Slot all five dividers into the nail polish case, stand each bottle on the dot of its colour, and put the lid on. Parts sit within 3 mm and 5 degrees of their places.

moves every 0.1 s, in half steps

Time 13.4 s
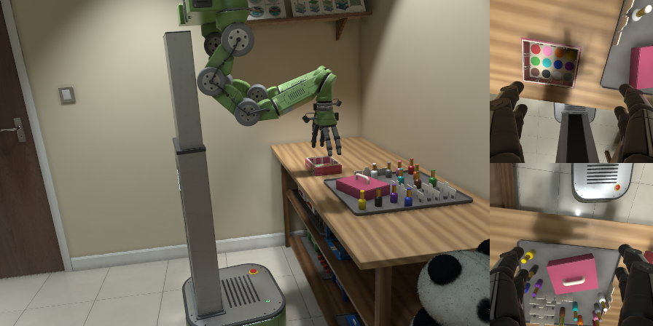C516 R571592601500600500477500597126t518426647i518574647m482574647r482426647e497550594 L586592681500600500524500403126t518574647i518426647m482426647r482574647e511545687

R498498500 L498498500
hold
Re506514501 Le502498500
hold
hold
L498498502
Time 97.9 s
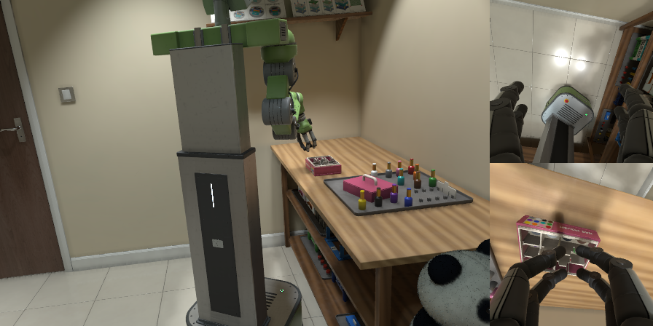C516 R574615701528595511468499595013t518486646i518514647m482515646r482486646e535573622 L451609757500600500597500523126t518574647i518426647m482426647r482574647e445567683

R603502463502536499500
R605500462501536497500
R605500462501536497500
R604500461502536499500
R601500455502538499500
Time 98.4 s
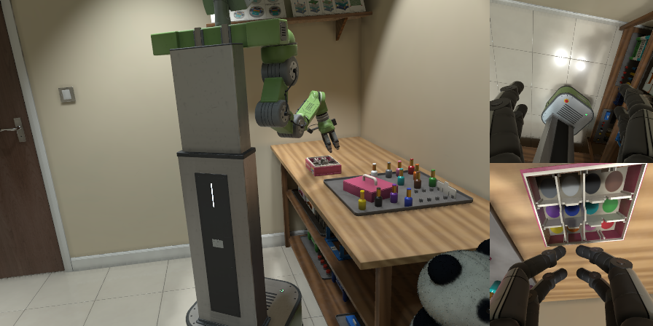C516 R602616691530595502501498600013t518486646i518514647m482515646r482486646e542572626 L451609757500600500597500523126t518574647i518426647m482426647r482574647e445567683

R595500445501538497500
R589500434501536497500
R579500424501536497500
R573500416501538497500
R568502412501536497500
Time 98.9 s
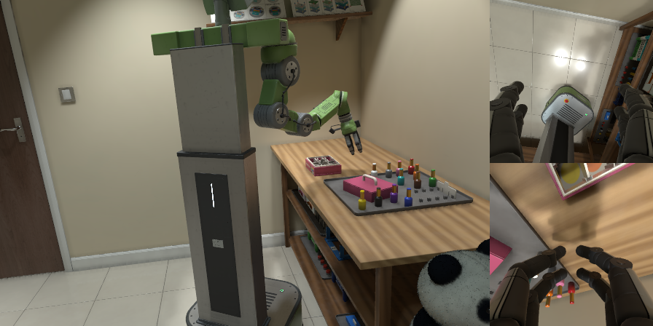C516 R624616673529595493534497594013t518486646i518514647m482515646r482486646e550571627 L451609757500600500597500523126t518574647i518426647m482426647r482574647e445567683

R568502412502536499500
R568502412500536500500
R568500412499536498500
R566500413499536498500e541500496
R566500413501536497500
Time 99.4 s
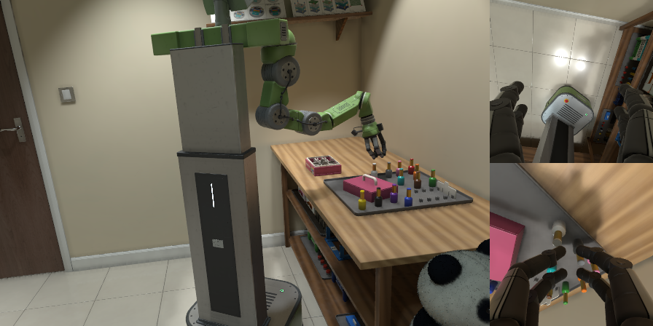C516 R642617649525595484563496578013t518486646i518514647m482515646r482486646e559570624 L451609757500600500597500523126t518574647i518426647m482426647r482574647e445567683

R568500412501538497500
R569500414499538498500
R567502415499536498500
R567500415500536496500
R566500413500536496500
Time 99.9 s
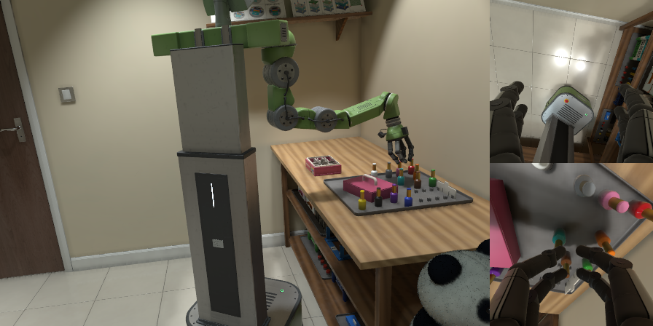C516 R660618626520595477585495552013t518486646i518514647m482515646r482486646e574566621 L451609757500600500597500523126t518574647i518426647m482426647r482574647e445568683

R566500413501536497500
R568500412501536497500
R567500415499534498500
R563500419498532497500
R557498430500530496500
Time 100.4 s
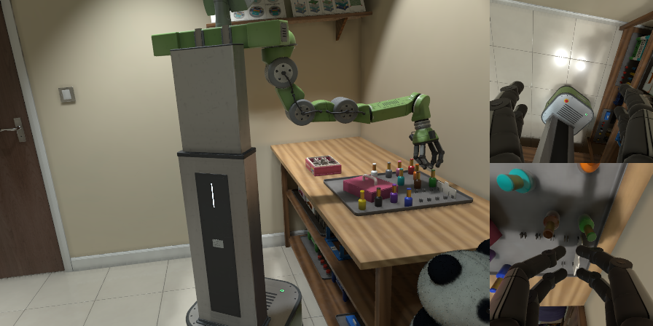C516 R678619603512595472597494522013t518486646i518514647m482515646r482486646e593557615 L451608756500600500597500523126t518574647i518426647m482426647r482574647e445568683

R543498446501524497500
R528496464499516498500
R512496484
hold
hold
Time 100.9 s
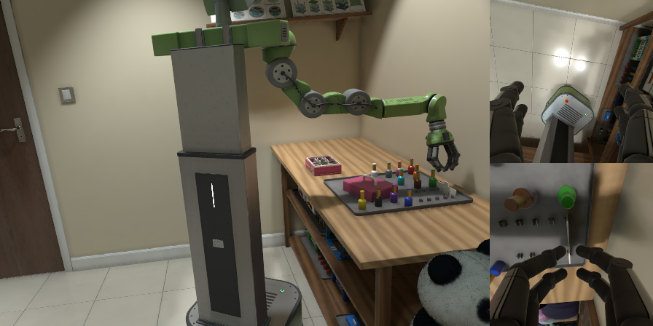C516 R685619594509595470599494510013t518486646i518514647m482515646r482486646e602551612 L451608757500600500597500523126t518574647i518426647m482426647r482574647e445568683

hold
hold
hold
hold
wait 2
R494514501
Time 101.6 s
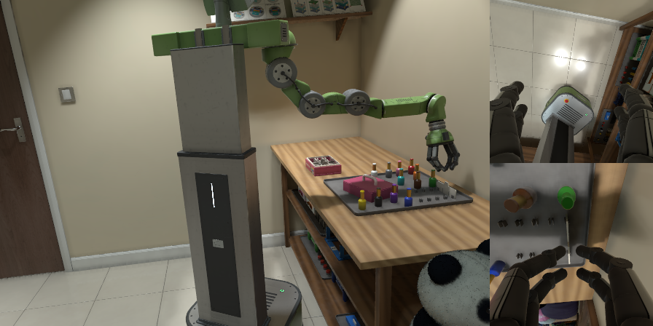C516 R685619595509595470599493510013t518486646i518514647m482515646r482486646e602551612 L451609757500600500597500523126t518574647i518426647m482426647r482574647e445568683

R494534501
R494550501
R498554501501500497500
R498548501
R497532499
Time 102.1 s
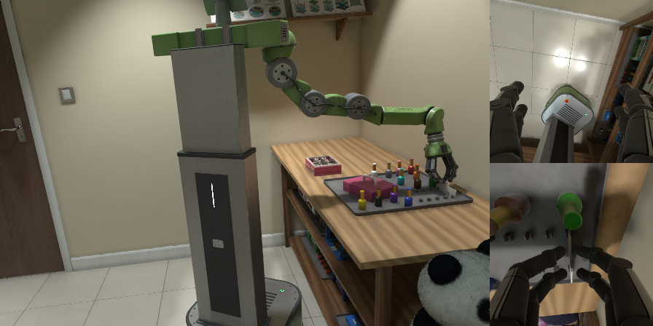C516 R684632595510595470599493510013t518486646i518514647m482515646r482486646e603555612 L451608757500600500597500523126t518574647i518426647m482426647r482574647e445568683

R497514499
R497504499
R497498499
hold
Rt500502500i500497500m500498500r500502500
R498498497t500504500i500495500m500496500r500504500
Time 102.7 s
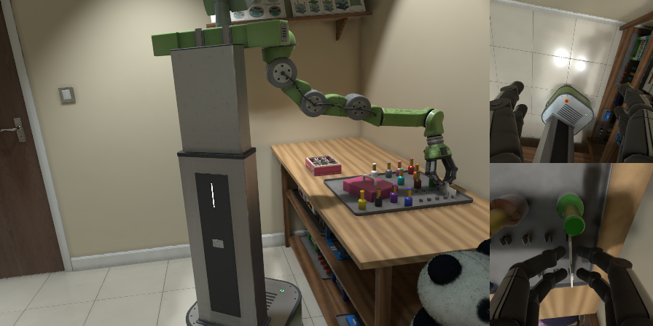C516 R684633595510595470599493510011t518486646i518513647m482514646r482487646e603555612 L451609757500600500597500523126t518574647i518426647m482426647r482574647e445568683

R498500497498502501500t500504500
Rt500504500i500495500m500496500r500504500
R497500499t500504500i500495500m500496500r500504500
Rt500504500i500495500m500496500r500504500
Rt500500501i500498500m500496500r500504500
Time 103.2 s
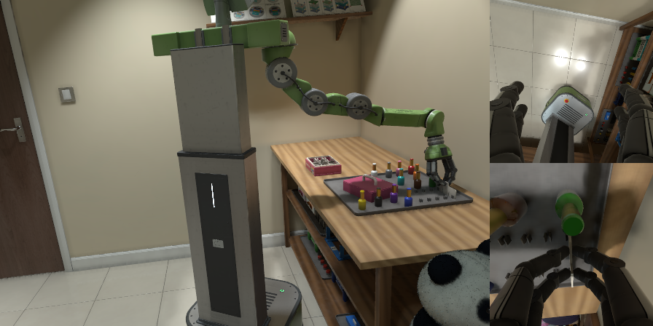C516 R684634595509595469599493509000t518491647i518508647m482509647r482492647e604555612 L451609757500600500597500523126t518574647i518426647m482426647r482574647e445568683

Rt500501500i500498499m500499500r500501500
Rt500505497i500492496m500493497r500506497
Rt500510495i500486493m500488494r500512494
Rt500512494i500482491m500484492r500516492
R497486499i500483492
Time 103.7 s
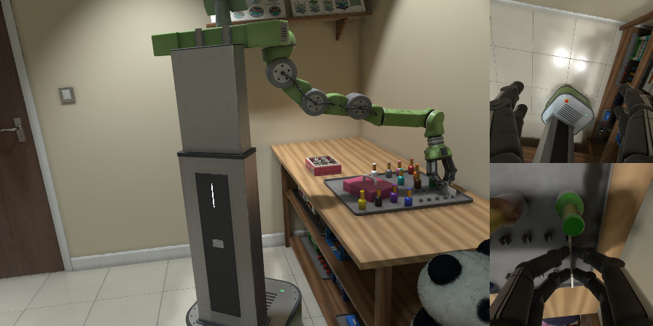C516 R684634595509595469599493509000t518492646i518506646m482507646r482493646e604555612 L451608757500600500597500523126t518574647i518426647m482426647r482574647e445568683

R497464499
R497432499
R496406500
R484404516500492500500
R459426546501480502500e451512518
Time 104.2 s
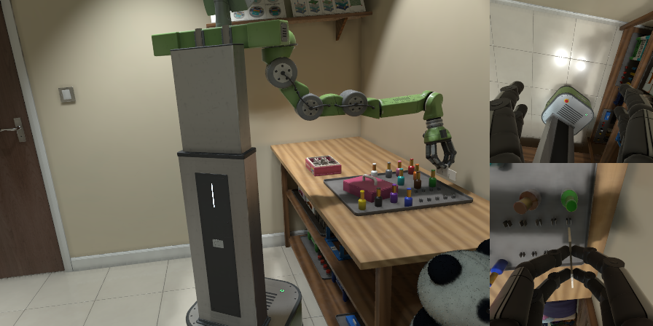C516 R682615597511595470599493513000t518492646i518506646m482507646r482493646e599551613 L451608756500600500597500523126t518574647i518426647m482426647r482574647e445568683

R436456570499472503500e430538527
R427480582499468503500e423540531
R423494588499468503500
R424500590501468502500
R424502590501468502500
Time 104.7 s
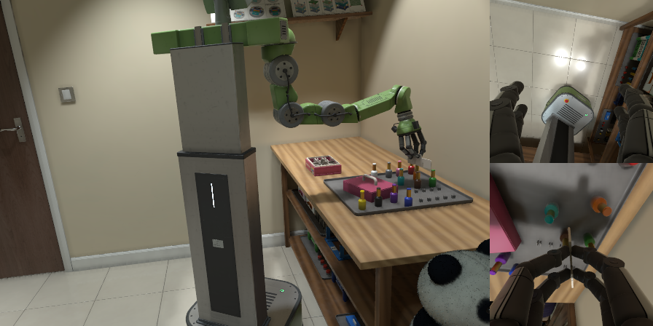C516 R664611620519595474591493541000t518492646i518506646m482507646r482493646e579561620 L451609757500600500597500523126t518574647i518426647m482426647r482574647e445567682

R425500587499468503500
R425500587499468503500
R423500588499468503500
R424500590499468503500
R424500590501468502500
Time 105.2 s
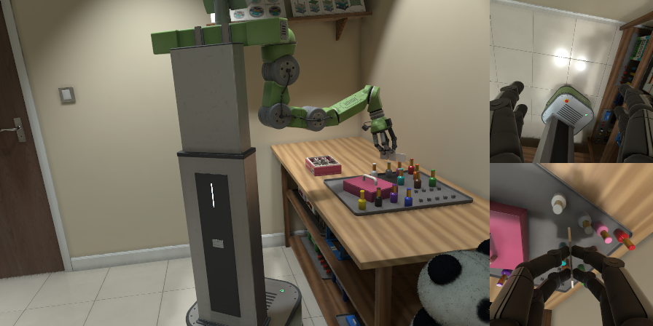C516 R645610643525595479575494565000t518492646i518506646m482507646r482493646e562566624 L451609757500600500597500523126t518574647i518426647m482426647r482574647e445567682

R424502590501466502500
R425502587499466503500
R425500587499468503500
R425500587501468502500
R424500586501468502500
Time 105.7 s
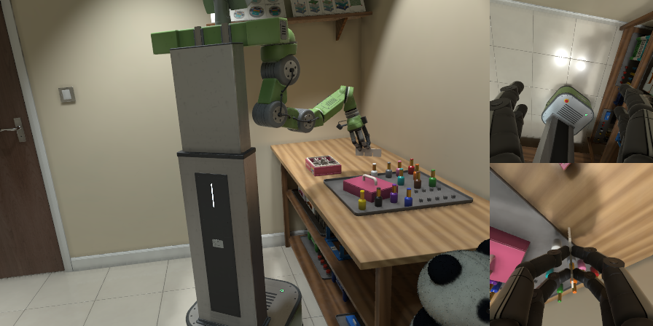C516 R626611667529595487553495585000t518492646i518506646m482507646r482493646e551567626 L451609757500600500597500523126t518574647i518426647m482426647r482574647e445567682

R421500585501468502500
R419500581499468503500
R415502577499466503500
R413500574501466502500e477508508
R410500573501468502500e479514512
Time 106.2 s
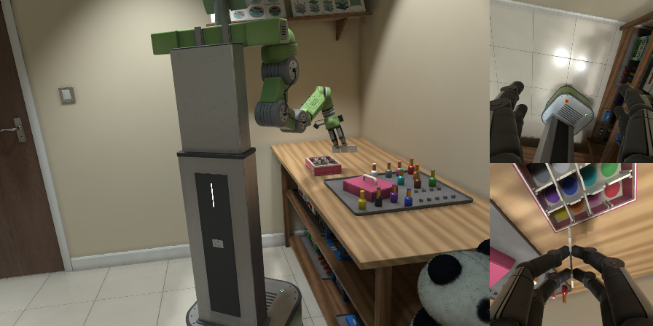C516 R604611688532595495526496597000t518492646i518506646m482507646r482493646e544568628 L451609757500600500597500523126t518574647i518426647m482426647r482574647e445567683

R411500570500468500500e484518516 Le501500502
R411500570500468500500
R417510564501470502500
R425526558499470503500
R444536540499474503500
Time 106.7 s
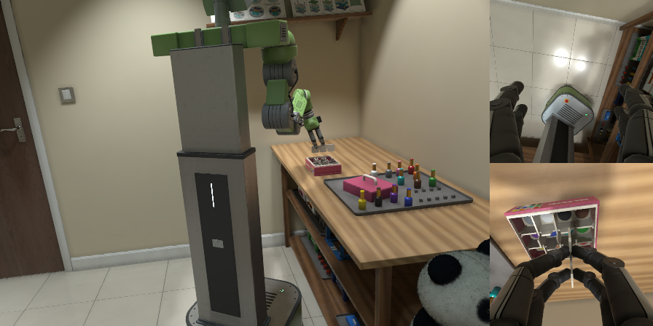C516 R583614706532595503498498600000t518492646i518506646m482507646r482493646e539571632 L451609757500600500597500523126t518574647i518426647m482426647r482574647e445567683

R473540517501482502500
R493530504503490501500
R501514497
hold
R501500497500500500500
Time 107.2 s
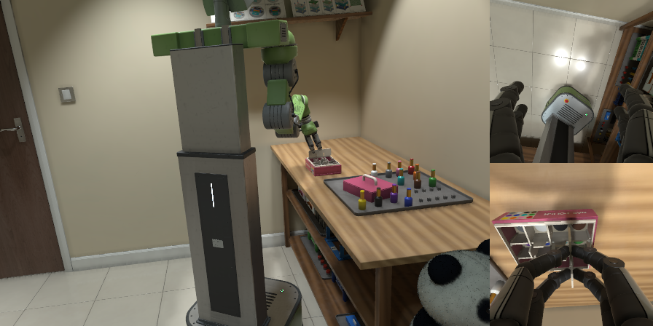C516 R581619707531595506492497600000t518492646i518506646m482507646r482493646e538573631 L451609757500600500597500523126t518574647i518426647m482426647r482574647e445567682

hold
hold
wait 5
R502504499
R504510500501502502500
R503512498
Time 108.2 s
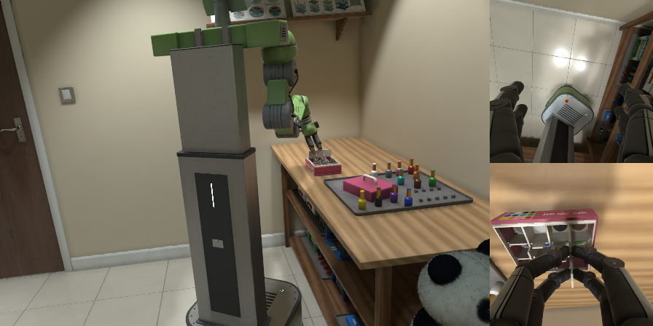C516 R581621707531595505492497600000t518492646i518506646m482507646r482493646e539574631 L451609757500600500597500523126t518574647i518426647m482426647r482574647e445567683

R501510497
R499510498
R499510498
R499510498
R501510497
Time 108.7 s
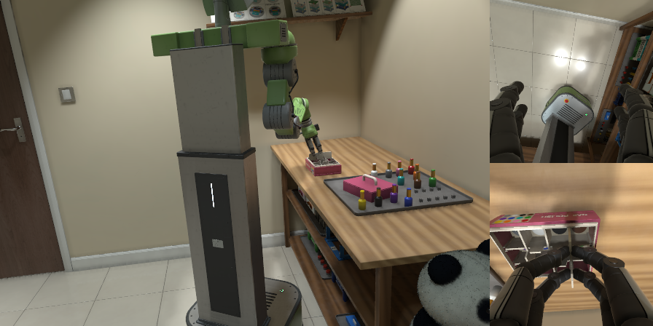C516 R581624707530595505492497600000t518492646i518506646m482507646r482493646e539575631 L451609757500600500597500523126t518574647i518426647m482426647r482574647e445567682

R501510497
R501512497
R499512498
R499510498
R499510498
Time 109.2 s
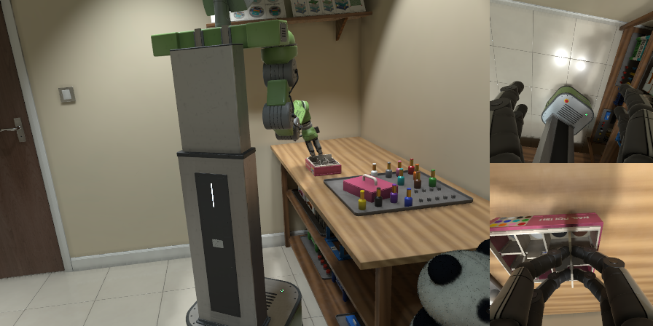C516 R581627707530595505492497600000t518492646i518506646m482507646r482493646e538576631 L451609757500600500597500523126t518574647i518426647m482426647r482574647e445567682

R499510498
R501510497
R501510497
R501510497
R499510498
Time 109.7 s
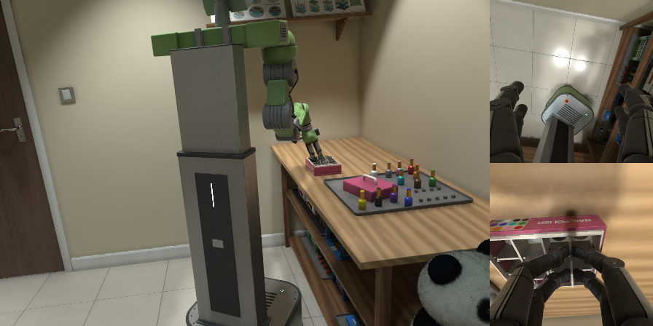C516 R581630707530595505492497600000t518492646i518506646m482507646r482493646e538577631 L451609757500600500597500523126t518574647i518426647m482426647r482574647e445567682

R499510498
R499512498
R500512500
R500510500
hold
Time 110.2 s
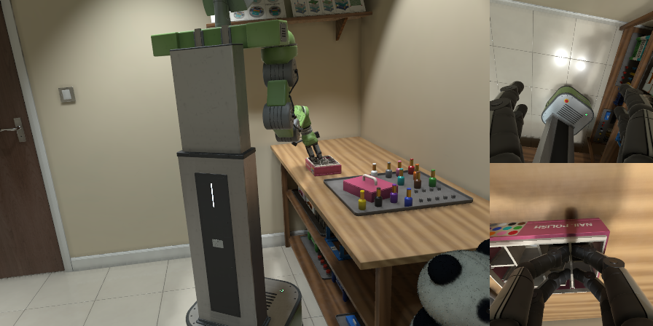C516 R581633708530595505492497600000t518492646i518506646m482507646r482493646e538577631 L451609757500600500597500523126t518574647i518426647m482426647r482574647e445567682

Ri500485493m500486493
R501502497
hold
Rt500508496i500489495m500490495r500511495
R501500497t500502499i500497499m500497499r500503499
Rt500499500i500501500m500501500r500499500
R501496497t500499500i500501500m500501500r500499500
R501494497t500498500i500502500m500502500r500498500
Rt500498500i500502500m500502500r500498500
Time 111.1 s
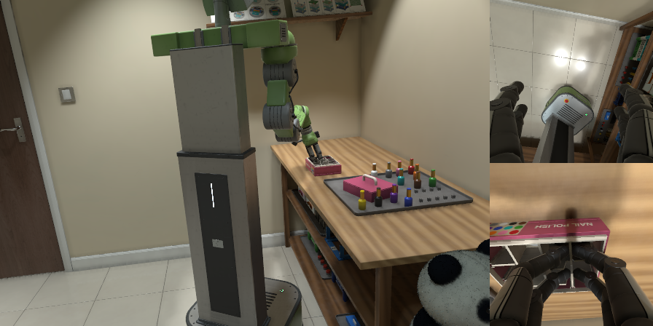C516 R581633707530595505492497600002t518490646i518508647m482509646r482491646e538577631 L451609757500600500597500523126t518574647i518426647m482426647r482574647e445567683

Rt500495500i500506500m500504500r500495500
Rt500496500m500504500
R499498498
Rr500498500
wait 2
R501498497m500501500
hold
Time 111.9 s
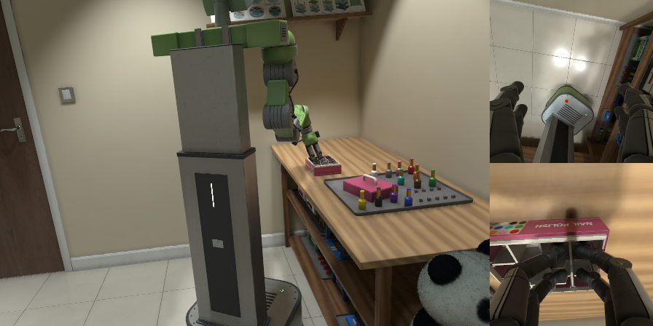C516 R581632707530595505492497600012t518486646i518514647m482514646r482486646e538577631 L451609757500600500597500523126t518574647i518426647m482426647r482574647e445567683

hold
R499496498
R499482498
R500464500
R500440500
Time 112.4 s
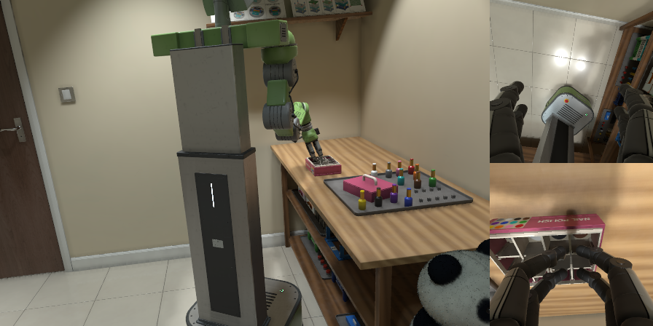C516 R581627707530595506492497600012t518486646i518514647m482515646r482486646e538576631 L451609757500600500597500523126t518574647i518426647m482426647r482574647e445567683

R499426498
R499434498
R499454498
R501478497
hold
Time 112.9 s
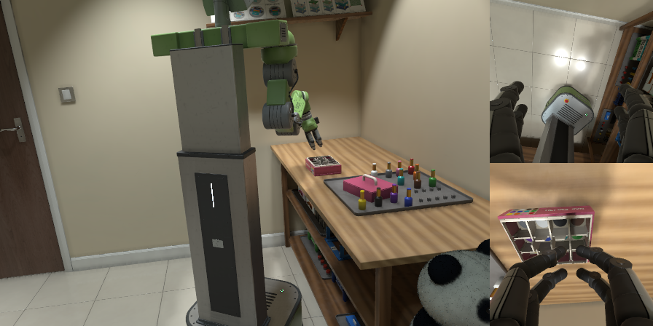C516 R581615707530595505492497600012t518486646i518514647m482515646r482486646e539571632 L451609757500600500597500523126t518574647i518426647m482426647r482574647e445567683

hold
R499498498
R499498498 B500500499
B502503492
B504508478
B508513462
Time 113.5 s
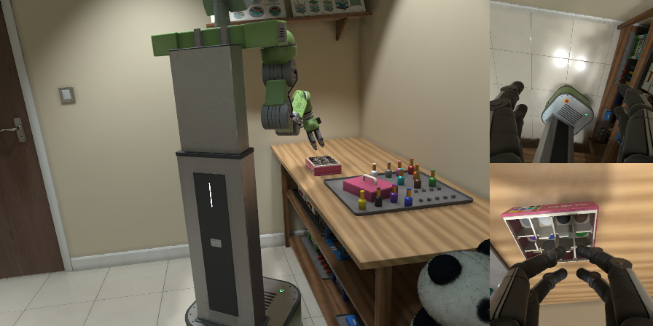C516 R584615704530595504497497600012t518486646i518514647m482515646r482486646e538571632 L456608759500600500598500519126t518574647i518426647m482426647r482574647e446567685

B510517448
B513520438
B514522431
B515524427
B515524427
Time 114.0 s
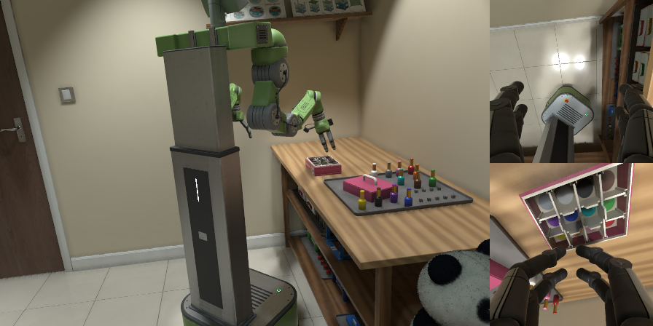C516 R596615689531595497521497598012t518486646i518514647m482515646r482486646e535571629 L485609773500600500600500495126t518574647i518426647m482426647r482574647e457567701

B514522432
B513519440
B510515451
B507511465
B503506481
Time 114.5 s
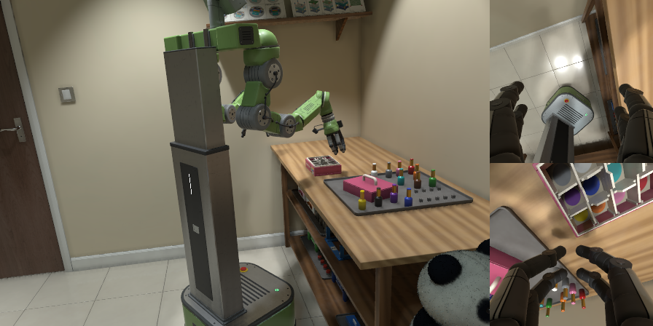C516 R603615675529595491538497592012t518486646i518514647m482515646r482486646e531571626 L509609778500600500597500477126t518574647i518426647m482426647r482574647e469567713

hold
hold
hold
hold
hold
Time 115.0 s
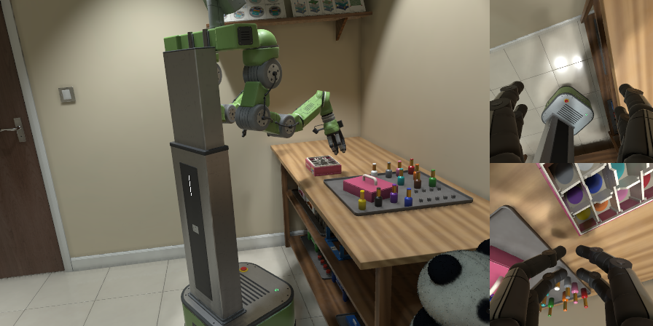C516 R603615674530595491538497592012t518486646i518514647m482515646r482486646e531571626 L509609777500600500597500477126t518574647i518426647m482426647r482574647e470567714

hold
hold
hold
R507496476500496500500t500497500i500503499m500503500r500496500
R517494454500490500500t500495500i500505499m500505500r500495500
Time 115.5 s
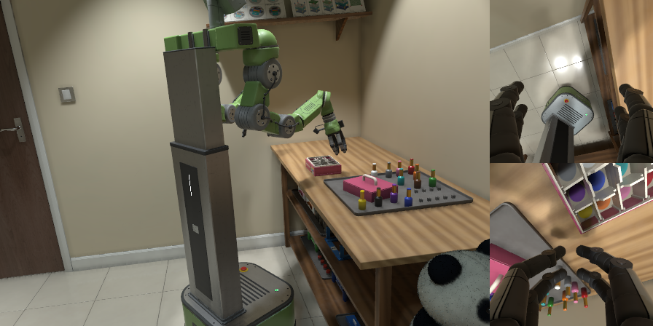C516 R604614671530595492536497593015t518484646i518515646m482516646r482484646e531571626 L509609777500600500597500477126t518574647i518426647m482426647r482574647e470567714

R529496425500484500500i500505500
R538496405498480499500
R542498395498478499500
R541500393498478499500
R541500393498478499500
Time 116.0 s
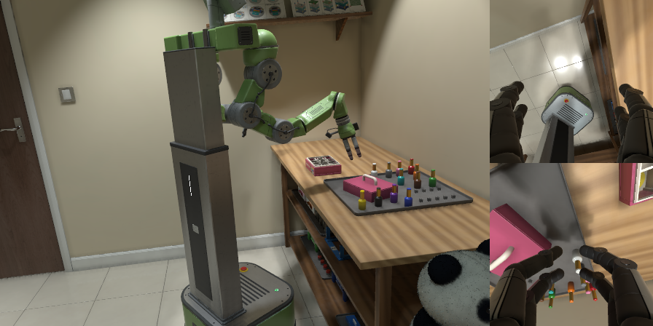C516 R614614646531595497518497598022t518481646i518519647m482519646r482481646e528574617 L509609777500600500597500477126t518574647i518426647m482426647r482574647e470567714

R541500393497478498500
R543498394498478496500
R540498394499478497500
R537498392498478499500
R531500390497478498500
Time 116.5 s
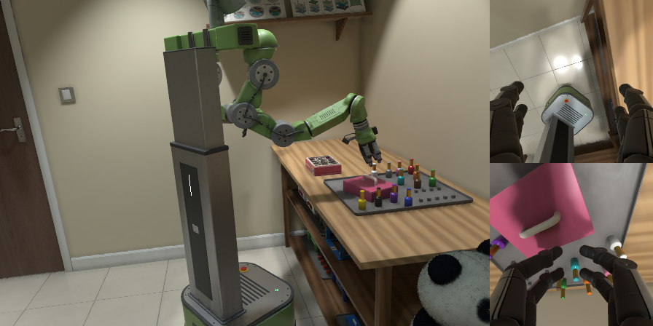C516 R625614618532595503498497600022t518481646i518519647m482519646r482481646e530576612 L509609777500600500597500477126t518574647i518426647m482426647r482574647e470567714

R509500390497478498500
R485498391497478498500
R457500396498476499500
R440500404498476499500
R432498408498478499500
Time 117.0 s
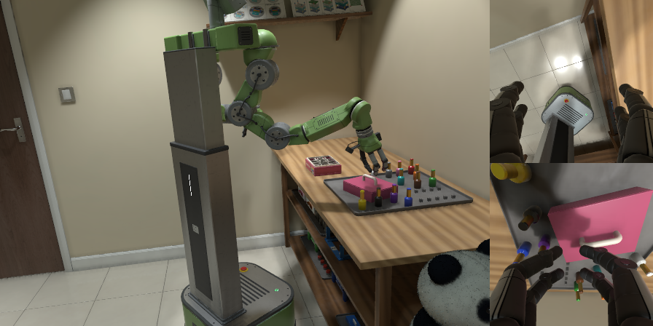C516 R616614591532594509477498597022t518481646i518519647m482519646r482481646e527577607 L509609777500600500597500477126t518574647i518426647m482426647r482574647e470567714

R432498411498478499500
R435500415498480499500
R440500421498482499500
R455500441498486499500
R469500460497490501500
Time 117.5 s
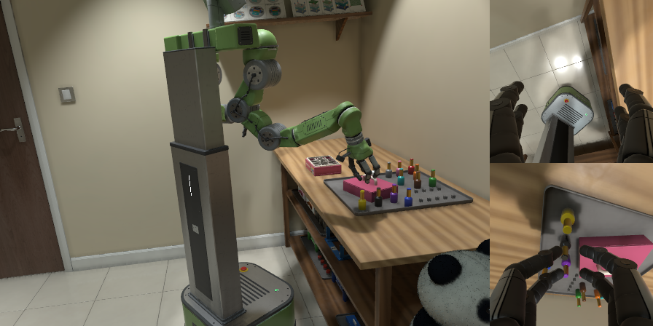C516 R602614572532594514461500592022t518481646i518519647m482519646r482481646e522577606 L509609777500600500597500477126t518574647i518426647m482426647r482574647e470567714

R483500482
hold
R498500499500500500500
hold
hold
R498510499
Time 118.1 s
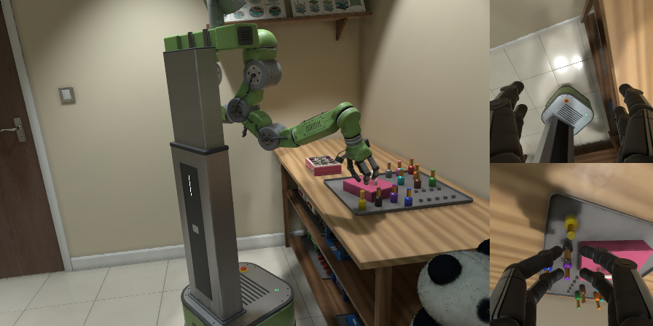C516 R601614571532594514460500592022t518481646i518519647m482519646r482481646e521577605 L509609777500600500597500477126t518574647i518426647m482426647r482574647e470567714

R497524501
R499536502
R499542502
R498536499
R498524499
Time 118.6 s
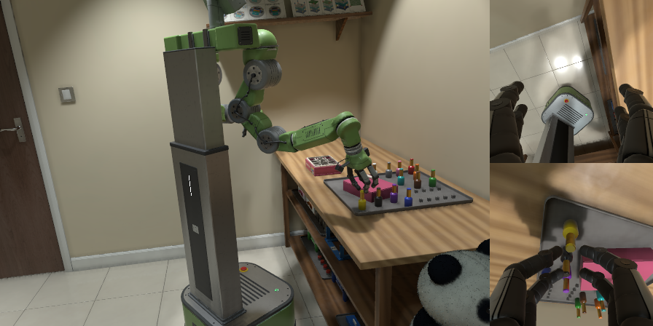C516 R601623571531594514460500592022t518481646i518519647m482519646r482481646e520581606 L509609777500600500597500477126t518574647i518426647m482426647r482574647e470567714

R498510499
hold
R498500499
hold
Rt500502500i500497500m500498500r500502500
R498500499t500504500i500495500m500496500r500504500
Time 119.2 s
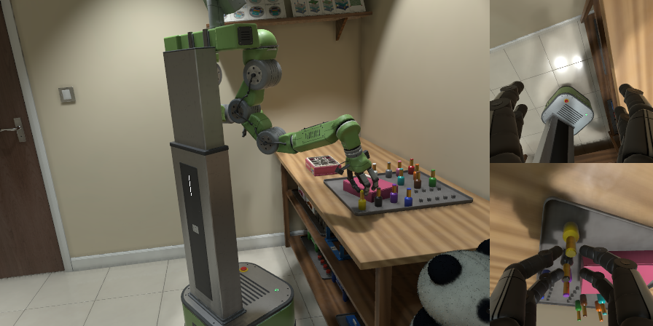C516 R601625571532594514460500592022t518481646i518519647m482519646r482481646e520581607 L509609777500600500597500477126t518574647i518426647m482426647r482574647e470567714

R497502501t500504500
R499502502t500504500i500495500m500496500r500504500
R500502500t500504500i500495500m500496500r500504500
Rt500504500m500496500r500504500
Rt500501500i500498499m500499500r500501500
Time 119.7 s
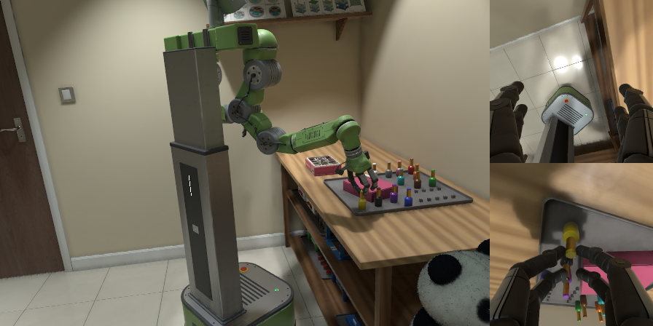C516 R601625571532594514460500592012t518486647i518514647m482513646r482487646e520582607 L509609777500600500597500477126t518574647i518426647m482426647r482574647e470567714

Rt500504498i500492497m500495498r500505498
Rt500508496i500486494m500489495r500511495
R498500499t500511495i500483492m500486493r500514493
Rm500490495
R498488499t500511496i500483493m500491497
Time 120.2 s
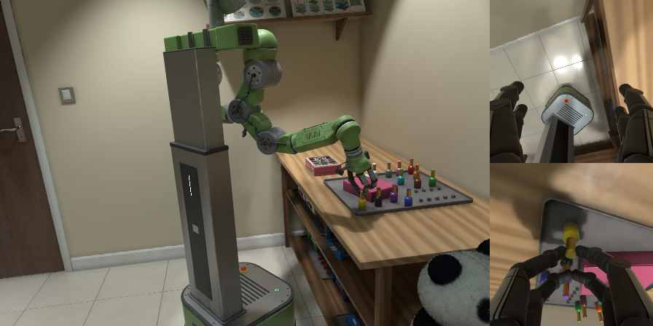C516 R601625571531594514460500592009t518487646i518512646m482506643r482494643e520582607 L509609777500600500597500477126t518574647i518426647m482426647r482574647e470567714

R498466499m500492497r500508497e506494494
R498436499e510486492
R498408499
R513404516
R535426545501500503500
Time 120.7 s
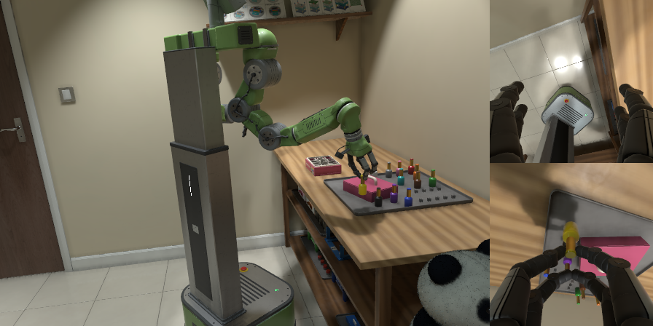C516 R602608572532594513460500592009t518487646i518512646m482506643r482494644e523576605 L509609777500600500597500477126t518574647i518426647m482426647r482574647e470567714

R557454570
R569480580
R571494584501502498500
R571500584
R569498588501502498500
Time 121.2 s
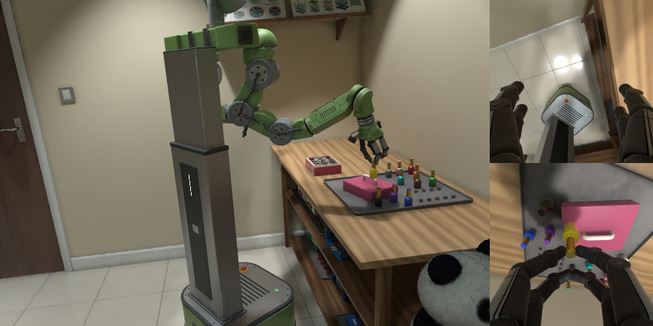C516 R619603593531594513461500592009t518487646i518512646m482506643r482494644e532573605 L509609777500600500597500477126t518574647i518426647m482426647r482574647e470567714

R561498592
R544498600
R520498606501502498500
R493498606
R470498605
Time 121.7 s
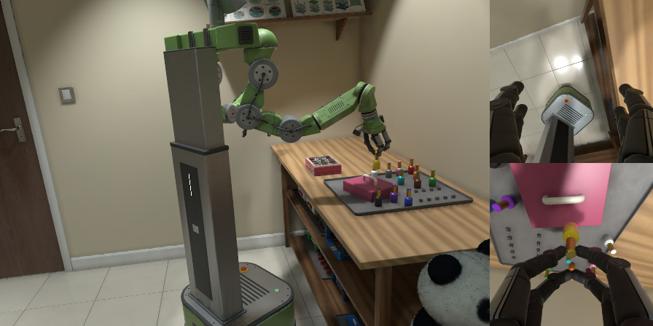C516 R629603619531594512463500593009t518487646i518512646m482506643r482494644e537572611 L509609777500600500597500477126t518574647i518426647m482426647r482574647e470567714

R458498605
R454498604
R455500602502502501500
R457500603
R457500603
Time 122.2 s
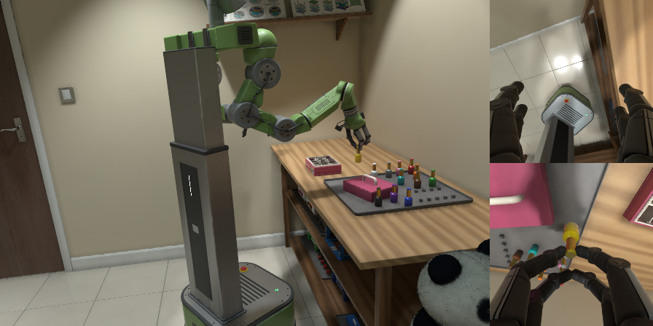C516 R618603647532594512464500593009t518487646i518512646m482506643r482494644e530572616 L509609777500600500597500477126t518574647i518426647m482426647r482574647e470567714

R455498602
R453498601501502498500
R455498602
R457504599502500501500
R460510591502500501500
